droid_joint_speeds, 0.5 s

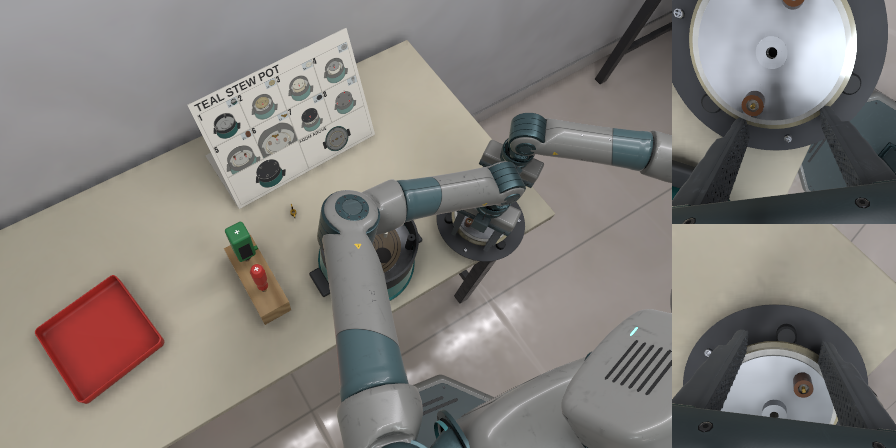R joints 66 49 -81 104 -108 85 106, 574 -290 44, 1 -1 -100, -78 -63 0, 73. L joints 79 -8 -101 85 -100 80 -136, 487 -181 44, -1 1 -100, -78 -63 0, 73. Torso joints 747. Base. Camera 121 308 1227, 40 -15 -91, -36 -93 0

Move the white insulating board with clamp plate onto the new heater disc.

[0.06, 0.02, 0.03, 0.01, 0.06, 0.06, -0.03, 0.44, 0.06, 0.03, 0.04, 0.11, 0.04, 0.04, 0.06, 0.43, 0.001, 0.000, 0.000, 0.000]
